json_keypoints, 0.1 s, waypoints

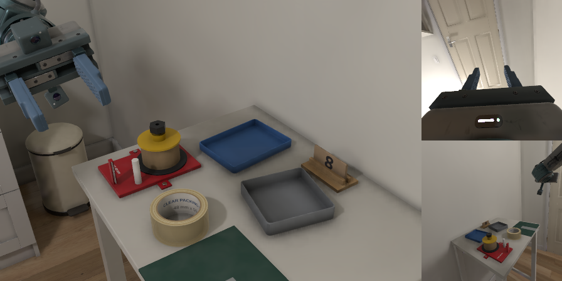R 288 -263 1240, -7 -99 -15, 99 -9 13, 56. Base. Camera 159 -698 1457, 48 70 -53, 81 -58 -4
{"arm": {"points": [296.5, -144.4, 1258.3, 250.8, -259.3, 1235.4, 325.3, -266.2, 1245.5]}, "base": [0.0, 0.0, 0.000]}

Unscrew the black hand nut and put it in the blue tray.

{"arm": {"points": [344.8, -109.6, 1252.3, 301.5, -210.3, 1190.6, 361.3, -232.5, 1231.1]}, "base": [0.3, 0.0, -0.001]}
